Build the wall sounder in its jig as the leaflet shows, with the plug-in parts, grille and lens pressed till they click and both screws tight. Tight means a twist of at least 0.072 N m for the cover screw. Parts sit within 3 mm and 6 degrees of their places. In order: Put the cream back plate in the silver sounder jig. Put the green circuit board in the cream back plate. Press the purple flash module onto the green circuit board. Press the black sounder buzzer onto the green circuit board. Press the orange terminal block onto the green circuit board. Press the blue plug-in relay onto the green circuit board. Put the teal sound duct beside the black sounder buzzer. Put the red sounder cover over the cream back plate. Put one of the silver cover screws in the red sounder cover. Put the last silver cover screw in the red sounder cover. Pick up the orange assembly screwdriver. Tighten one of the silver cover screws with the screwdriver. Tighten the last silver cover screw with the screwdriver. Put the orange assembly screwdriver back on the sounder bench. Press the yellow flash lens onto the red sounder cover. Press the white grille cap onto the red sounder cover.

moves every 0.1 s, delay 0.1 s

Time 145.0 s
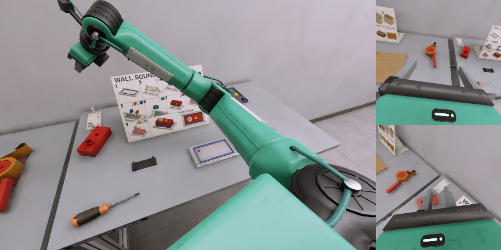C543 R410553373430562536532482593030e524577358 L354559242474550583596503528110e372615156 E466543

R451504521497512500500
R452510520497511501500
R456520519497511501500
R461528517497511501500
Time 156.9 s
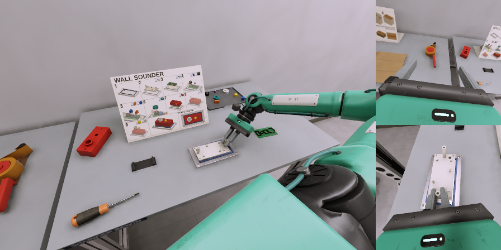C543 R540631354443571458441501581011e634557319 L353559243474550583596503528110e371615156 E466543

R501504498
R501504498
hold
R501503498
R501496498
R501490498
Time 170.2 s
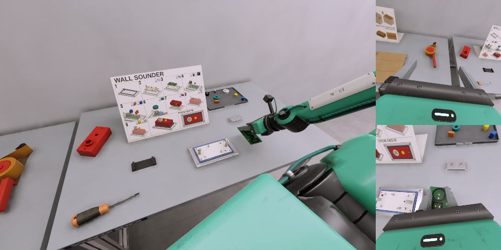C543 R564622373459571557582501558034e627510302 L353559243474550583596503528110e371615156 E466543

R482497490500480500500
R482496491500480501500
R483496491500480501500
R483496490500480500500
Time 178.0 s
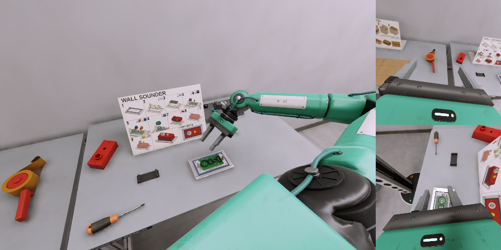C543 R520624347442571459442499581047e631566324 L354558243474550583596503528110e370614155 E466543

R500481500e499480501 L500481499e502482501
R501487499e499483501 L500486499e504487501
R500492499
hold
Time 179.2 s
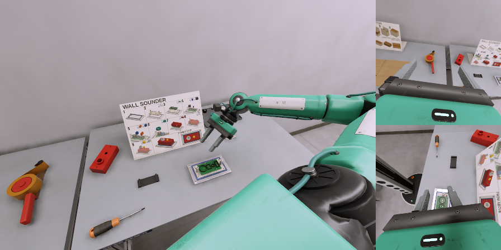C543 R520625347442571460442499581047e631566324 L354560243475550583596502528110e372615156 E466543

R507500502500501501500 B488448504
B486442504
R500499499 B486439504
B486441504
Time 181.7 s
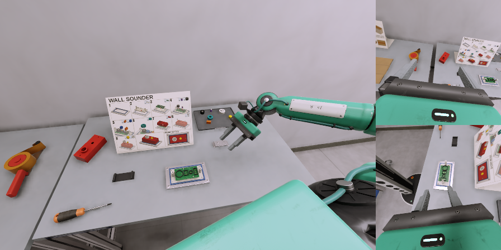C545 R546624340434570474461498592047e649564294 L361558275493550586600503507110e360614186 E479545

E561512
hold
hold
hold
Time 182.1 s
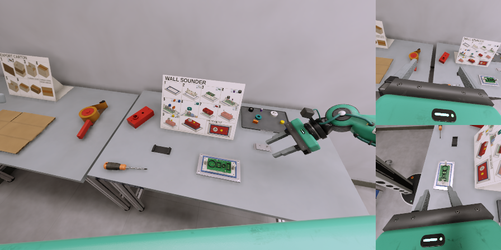C549 R580623322429570495492498600047e664563246 L384557316520550584597503476110e355613233 E497548

hold
hold
hold
R505505513500505500483
R511511528500510500500
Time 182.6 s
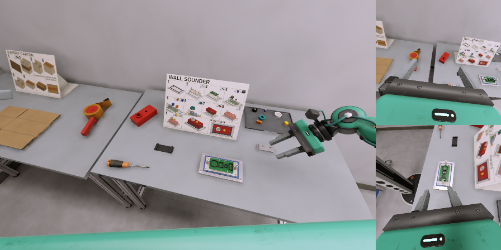C549 R581623321429570497494498600043e664563244 L385557318521550584597503474110e355612235 E498549

R516516540500515501500
R518517547500519501500
R519517547500520501500
R518517545501520501500
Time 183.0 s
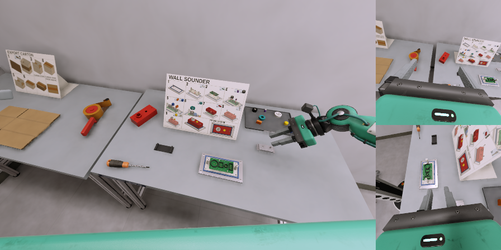C549 R588630339429569513517499599030e663568248 L385557318521550584597503474110e355612235 E498549

R517516543501520500500
R517516543501521500500
R518515542501521500500
R518515541501521501500
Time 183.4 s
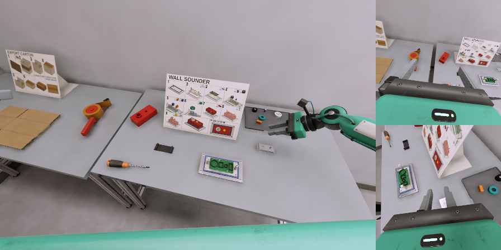C549 R595637358435569533545499589030e661575254 L385557318521550584597503474110e355612235 E498549

R517514541501520501500
R517514540501520500500
R518514540501521500500
R518514539501521500500e491510521
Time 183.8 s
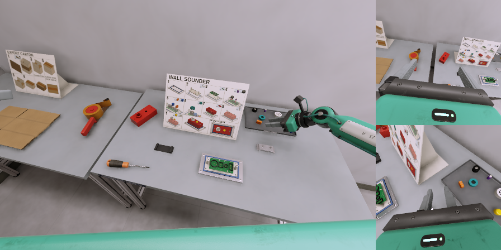C549 R602643375447567551569500573030e658581260 L385557318521550584597503474110e355612235 E498549

R518514539501520500500
R518514540502520500500
R519515541502520500500
R520515542502521500500
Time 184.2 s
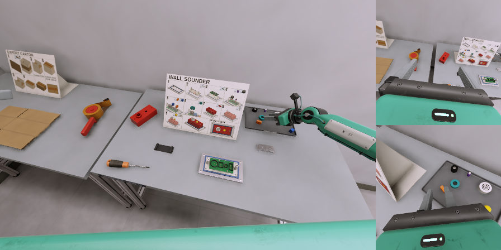C549 R610650392463566565587500550030e654586269 L385556318521550584597503474110e355612235 E498549

R520515543501520500500
R520515544501520500500
R520515543502519500500
R519514540502517500500
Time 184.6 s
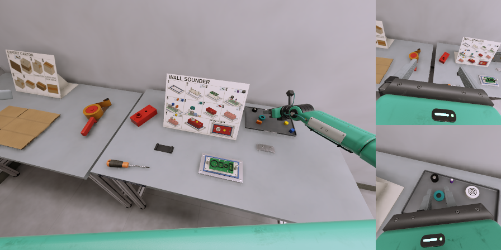C549 R618657411482565574597500523030e646592281 L385556318521550584597503474110e355612235 E498549

R515511531501513500500
R510506520501509499500
R506502509
hold
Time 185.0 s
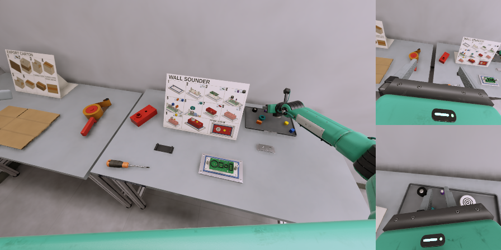C549 R624662422495564576600500507030e636598291 L385557318521550584597503474110e355612234 E498549

hold
hold
hold
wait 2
R502504505500500501494
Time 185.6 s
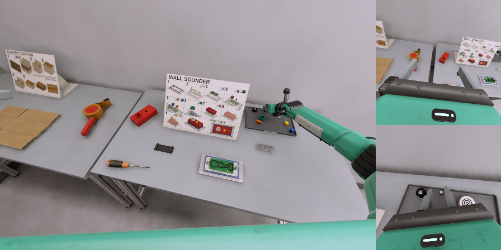C549 R624662423495564577600500506030e635598292 L385557318521550584597503474110e355612234 E498549

R505510509501501501500
R504514508501501501500
R501513502
R500507499
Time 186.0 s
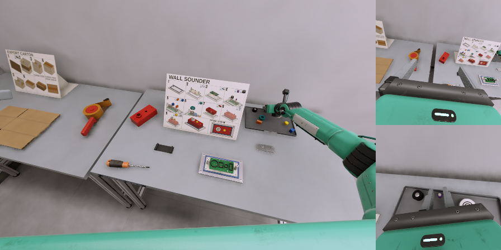C549 R626666426495564577600501506024e631600295 L385557318521550584597503474110e355612234 E498549

R500502498
hold
R500499499500500500476
hold
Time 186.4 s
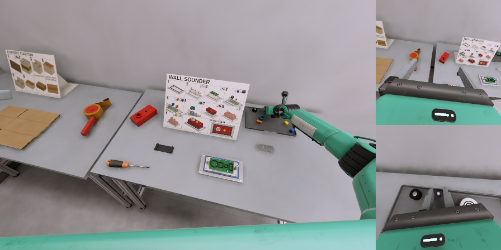C549 R626668426495564577600501506024e630602295 L385556318521550584597503474110e355612235 E498549

R500498499
hold
hold
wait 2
R500491499
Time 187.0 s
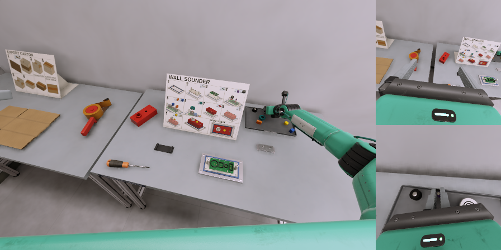C549 R626668426495564577600501506011e630602295 L385556318521550584597503474110e355612235 E498549

R498483496500498500500
R488478485500494500500
R477478473500490500500e525485479
R469483463500487500500
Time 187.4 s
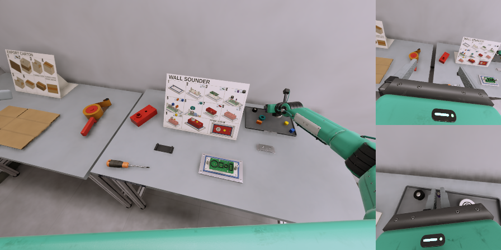C549 R624663424492564577600501509011e634599292 L385557318521550584597503474110e355612234 E498549

R464489457500486501500
R461494455499484501500
R461494455499483501500
R461495455500483501500
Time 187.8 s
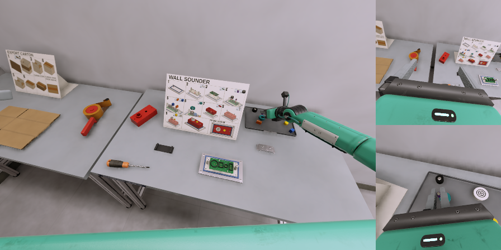C549 R610657408478564574596500528011e645594281 L385557318521550584597503474110e355613235 E498549

R461495455500483500500
R461495454500482500500
R461495454499482500500
R462495453499481501500
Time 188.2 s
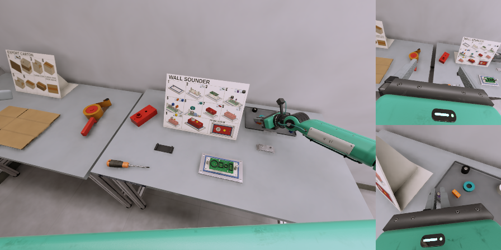C549 R595655390461564566586500551011e651590272 L385557318521550584597503474110e355613235 E498549

R462494454500481501500
R462495454500481500500
R462495454500482500500
R462495453499482500500
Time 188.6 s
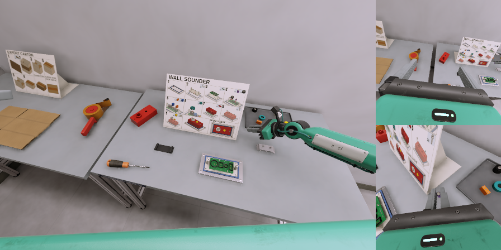C549 R579653371445564554570500572011e655587266 L385557318521550584597503474110e355613235 E498549

R462494453499482501500e503496495
R463494454500483501500
R464495454500483500500
R464495454500484500500
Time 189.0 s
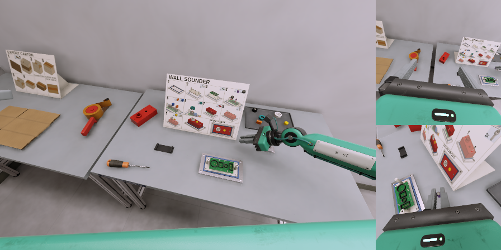C549 R564651352434564538550500587011e656585263 L385557318521550584597503474110e355612235 E498549

R464496455500485500500
R467500458500486501500
R473504464500488501500
R482508476499492500500
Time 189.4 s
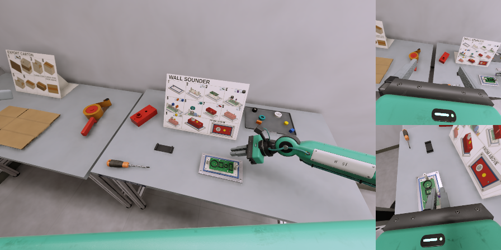C549 R549651333427564523530500595011e656586263 L385557318521550584597503474110e355612235 E498549

R491510487499496500500
R497507494500498500500
hold
hold
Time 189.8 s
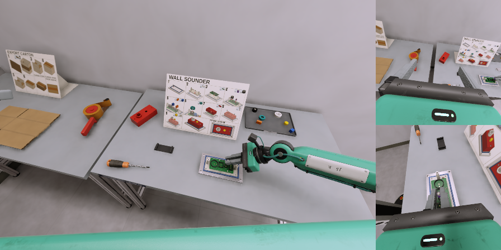C549 R544654326425564517522501597011e655589264 L385557318521550584597503474110e355612235 E498549

hold
R500500500
hold
hold
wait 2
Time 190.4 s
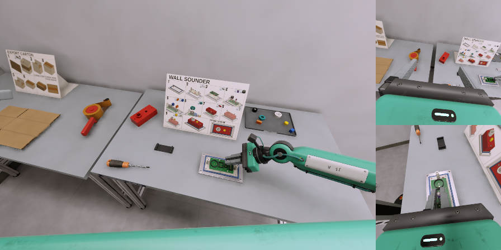C549 R544655327426565517522500598011e655589264 L385557318521550584597503474110e355612235 E498549

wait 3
R500504499
R500509499
R500512499
R501510500
R500506499
